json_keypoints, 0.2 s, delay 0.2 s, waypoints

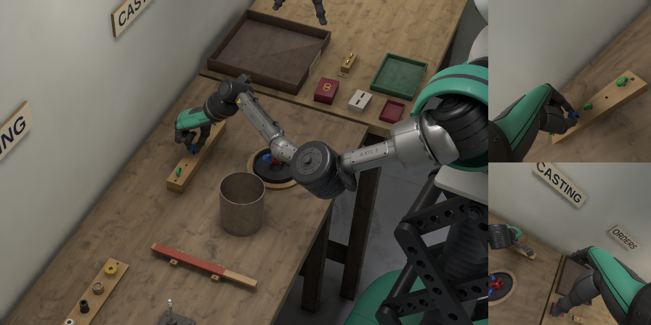R 494 -54 1167, 0 0 -100, 100 0 0, 96, tips 15 -12 123, 21 106 124, 4 106 125, -13 107 122, -28 104 102. L 640 180 861, -2 16 -99, -99 -13 0, 0, tips 15 -37 125, 17 -55 126, 6 -43 74, -10 -40 66, -21 -39 59. Camera -174 1348 2227, 35 -61 -71, -86 -51 2
{"right": {"points": [493.6, -54.5, 1286.7, 436.0, -54.2, 1166.5, 552.0, -54.2, 1166.9], "thumb": [14.9, -12.0, 123.1], "index": [21.1, 105.6, 124.2], "middle": [3.9, 106.3, 125.3], "ring": [-12.6, 106.7, 121.6], "little": [-28.2, 104.4, 102.2]}, "left": {"points": [642.9, 160.8, 979.1, 630.5, 178.7, 860.7, 650.3, 181.4, 860.7], "thumb": [15.3, -36.9, 124.6], "index": [16.5, -55.1, 125.8], "middle": [6.5, -43.4, 74.4], "ring": [-9.8, -39.8, 65.9], "little": [-21.0, -39.2, 59.3]}}

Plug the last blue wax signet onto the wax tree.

{"right": {"points": [494.4, -54.4, 1287.1, 436.4, -54.4, 1167.1, 552.4, -54.4, 1167.1]}, "left": {"points": [642.8, 160.5, 992.1, 630.2, 178.2, 873.6, 650.0, 180.9, 873.6], "thumb": [16.1, -44.4, 122.0], "index": [17.5, -47.8, 123.0], "middle": [6.5, -43.4, 71.4], "ring": [-9.8, -39.8, 62.9], "little": [-21.0, -39.1, 56.3]}}
